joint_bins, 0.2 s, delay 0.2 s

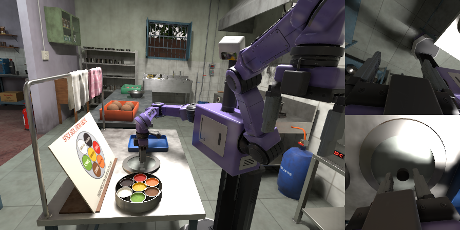R joints 72 67 106 127 -59 -114 106, 402 -228 47, 0 0 -100, -15 -99 0, 46. L joints 155 -14 -77 77 82 -139 -12, 340 479 453, 0 0 -100, 0 -100 0, 94. Torso joints 639. Base. Camera 684 663 573, -43 -86 -28, -90 44 6

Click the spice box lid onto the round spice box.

128 128 127 128 127 129 127 114 128 128 128 128 128 128 128 255 128 128 128 128
